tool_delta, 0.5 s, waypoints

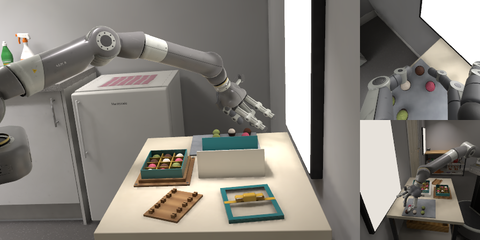R 212 449 1466, 45 85 27, 60 -6 -80, 40, tips 0 -33 176, 30 123 158, 0 30 178, -30 125 157. Base. Camera 515, -2 28 96, 100 9 0

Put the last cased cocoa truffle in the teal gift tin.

R498501504500501500498t500502500i500501499m500498500r500500500 B500500500
